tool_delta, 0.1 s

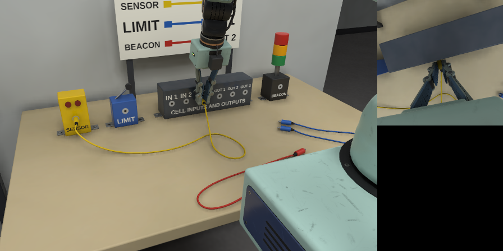R 44 385 876, -9 97 24, 94 0 35, 12. Base. Camera 1250, 0 48 88, 100 0 0

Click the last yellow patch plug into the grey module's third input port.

R500499499501501500488 B500500500
